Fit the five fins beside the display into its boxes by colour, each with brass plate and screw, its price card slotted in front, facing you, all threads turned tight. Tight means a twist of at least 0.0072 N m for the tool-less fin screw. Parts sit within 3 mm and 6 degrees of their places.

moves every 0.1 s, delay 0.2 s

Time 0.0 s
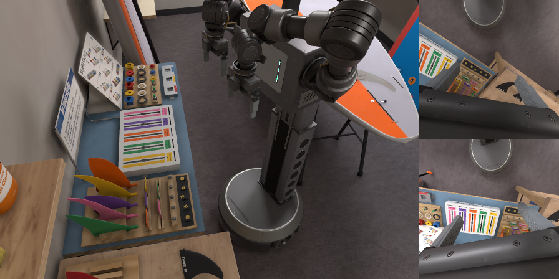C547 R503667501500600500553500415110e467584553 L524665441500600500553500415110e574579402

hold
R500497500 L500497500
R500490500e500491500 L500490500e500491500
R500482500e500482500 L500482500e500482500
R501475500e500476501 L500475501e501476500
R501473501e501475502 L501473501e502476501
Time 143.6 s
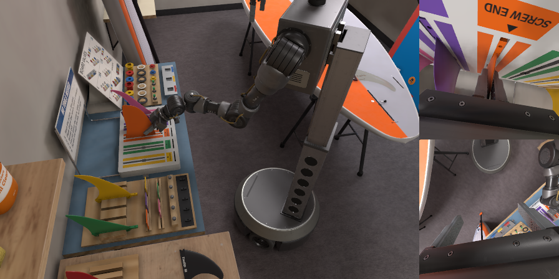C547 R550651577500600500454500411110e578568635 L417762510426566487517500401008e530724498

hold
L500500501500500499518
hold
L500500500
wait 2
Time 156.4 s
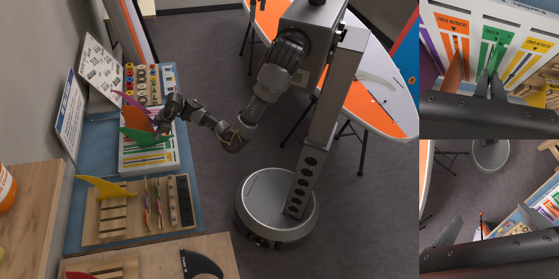C547 R550651577500600500454500411110e578568635 L434754492454588492516500401008e523724461

L500492498506500500500
L501495497509500502500
L501497496510500503500
L501499496510500502500
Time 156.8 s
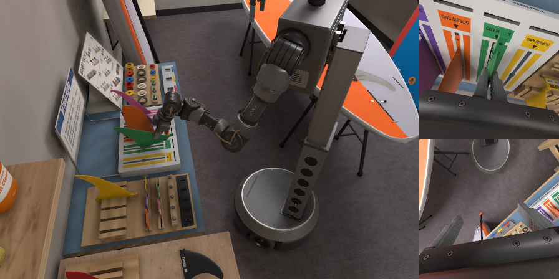C547 R550651577500600500454500411110e578568635 L434752492456590497516504401008e524725464

L501500496509500502500
L501501497
hold
hold
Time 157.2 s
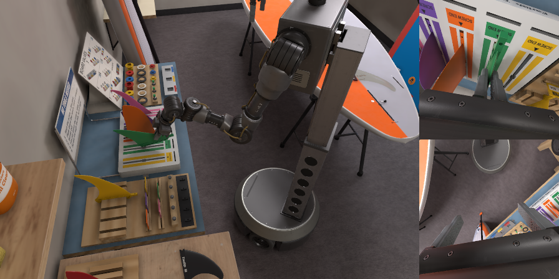C547 R550651577500600500454500411110e578568635 L434751490454588509515518403008e532728480

hold
hold
hold
hold
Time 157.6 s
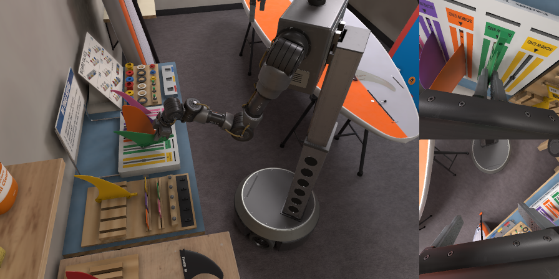C547 R550651577500600500454500411110e578568635 L434752490453588510515520403008e533728482

L501501500501500500500
L501504500
L501504501
L500503501
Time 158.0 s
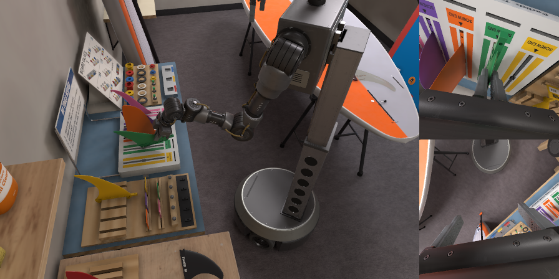C547 R550651577500600500454500411110e578568635 L434752490453588511515520403008e533728482

L500501499
L500500498
L500499497
hold
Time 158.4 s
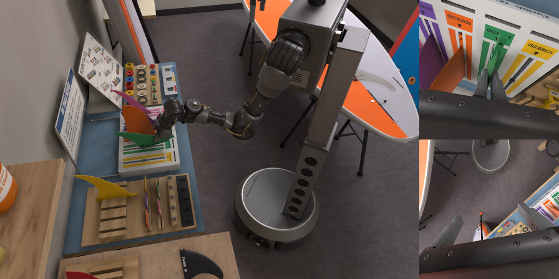C547 R550651577500600500454500411110e578568635 L435754490454588511515520403008e533728484

L500500500498500500500
L500501502495500499500
L499501504492500499500
L499501506489500498500
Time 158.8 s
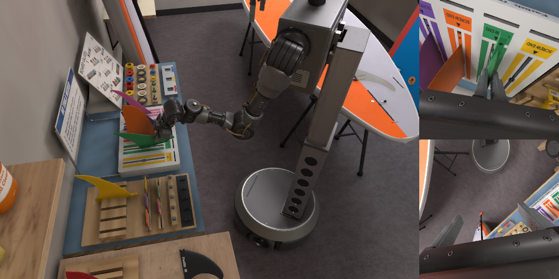C547 R550651577500600500454500411110e578568635 L434754490454588509516519403008e532728480

L500502507489500498500
L499502505491500498500
L500501504495500499500
hold
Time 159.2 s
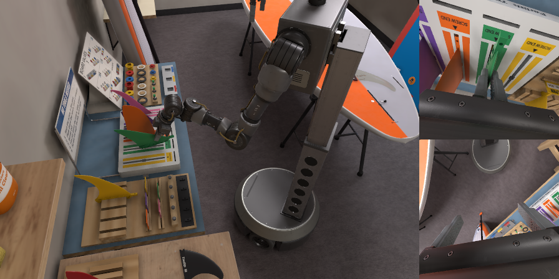C547 R550651577500600500454500411110e578568635 L434754491456590498516505401008e527726467

hold
L500499500500501500500
L500499500
hold
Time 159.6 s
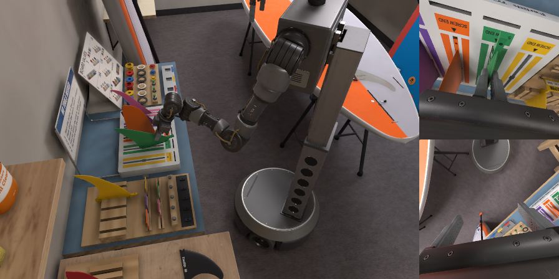C547 R550651577500600500454500411110e578568635 L434755492457590493516501401008e523725463

L500501500
L500506500
L501509501
L501508501
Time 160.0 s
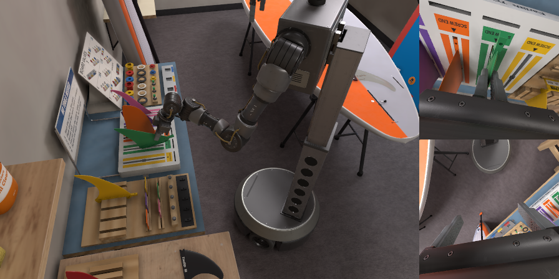C547 R550651577500600500454500411110e578568635 L434755492457590494516501401008e524725464

L500505500
L498502499
L495500499500500501500
L491500499499500502500
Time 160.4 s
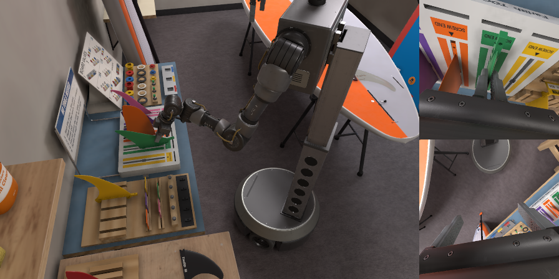C547 R550651577500600500454500411110e578568635 L434758492457590494516501401008e525726465

L488501498499500504500
L484502497499500506500
L482502497499500508500
L481504497499500509500
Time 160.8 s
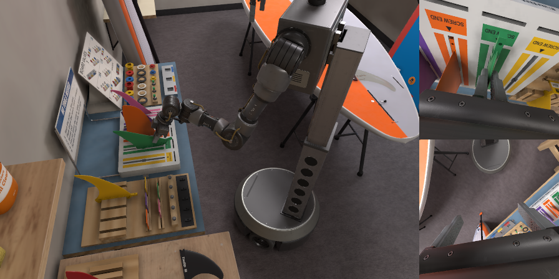C547 R550651577500600500454500411110e578568635 L431759492455589493515500401008e524725467

L483505497498500510500
L485505498498500510500e505503506
L489505498498500510500
L493505499499500509500
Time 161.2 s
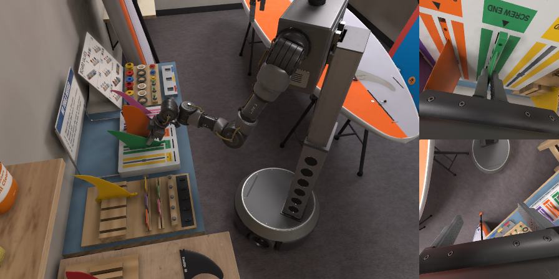C547 R550651577500600500454500411110e578568635 L423761491445583492516500401008e524725470

L496505499499500508500
L499503500499500505500
L500502500500500503500
hold
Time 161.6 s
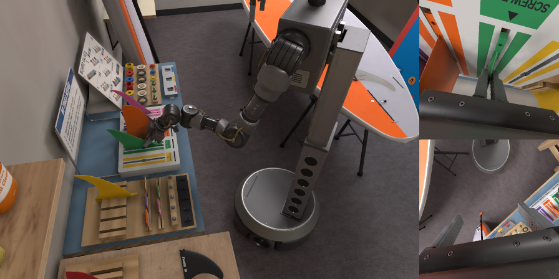C547 R550651577500600500454500411110e578568635 L420763490435575490516500401008e527727471

hold
hold
hold
L500500501500500500500
L500500501499500501500
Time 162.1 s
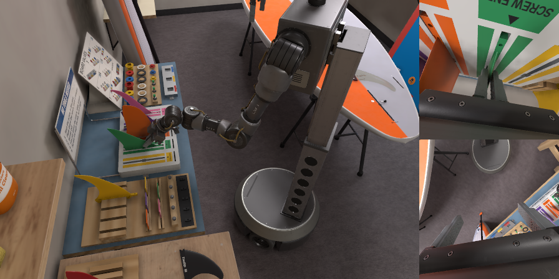C547 R550651577500600500454500411110e578568635 L420763490433573490516501401008e528727470

hold
L500500500500500501500
L500500500
L500500500500500501500
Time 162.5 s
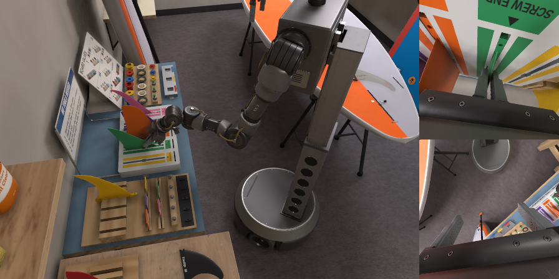C547 R550651577500600500454500411110e578568635 L420764490432572489516500401008e528727470

hold
hold
L500500501500500500518
hold
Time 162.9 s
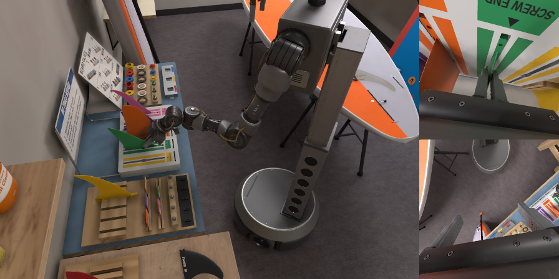C547 R550651577500600500454500411110e578568635 L419764490431572489516500401008e529727470

hold
hold
hold
hold
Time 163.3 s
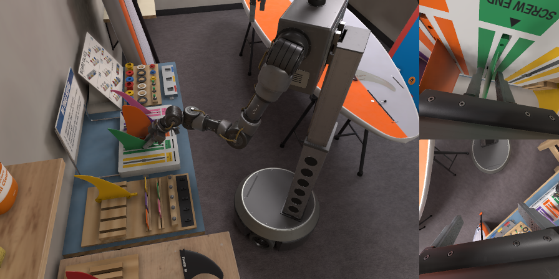C547 R550651577500600500454500411110e578568635 L419764490431572489516500401026e529727470

hold
hold
hold
hold
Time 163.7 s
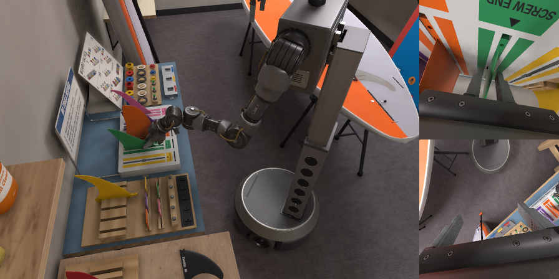C547 R550651577500600500454500411110e578568635 L419764490431572489516500401026e529727470

hold
hold
hold
hold
hold
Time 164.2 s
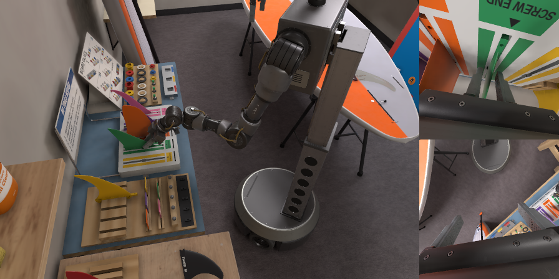C547 R550651577500600500454500411110e578568635 L419764490431572489516500401026e529727470

hold
L507492501
L516482502
L525471503
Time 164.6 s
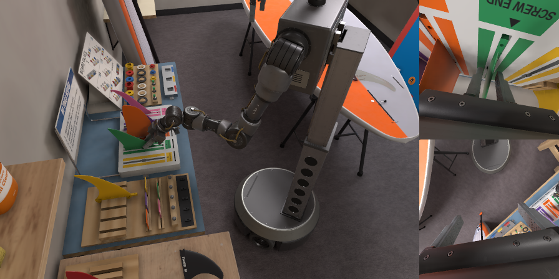C547 R550651577500600500454500411110e578568635 L420764490431572489516500401026e529727470

L530467501
L523473490
L509484475500499499500
L495493458
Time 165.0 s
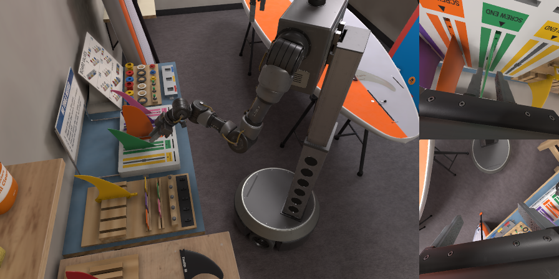C547 R550651577500600500454500411110e578568635 L430752491431572490515500401026e531728464

L487498448
L486501443500500499500
L486501443
L485501442
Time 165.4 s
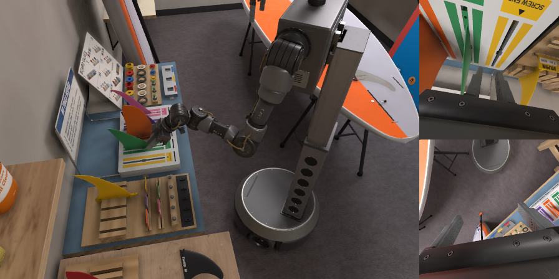C547 R550651577500600500454500411110e578568635 L427750473432573489516500401026e535729460

L485501443500500500500
L485501443
L485501443
L486501447
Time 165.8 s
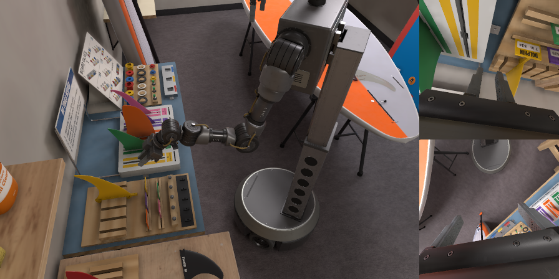C547 R550651577500600500454500411110e578568635 L421750450433573489516500401026e534729466

L487500452
L491499465
L494499477
L497499489
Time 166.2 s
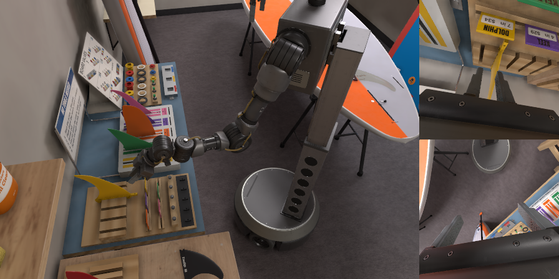C547 R550651577500600500454500411110e578568635 L415751430433573489516500401026e525725464

L499499497
hold
hold
L495505499
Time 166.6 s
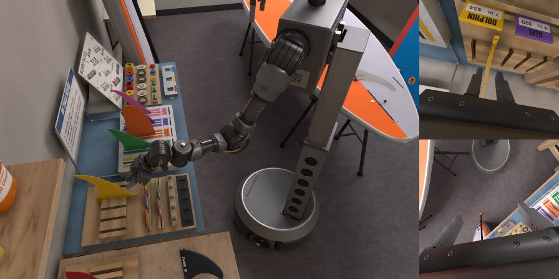C547 R550651577500600500454500411110e578568635 L414750426433573489516500401026e521724461

L489512497
L482519496
L477524495
L475525495
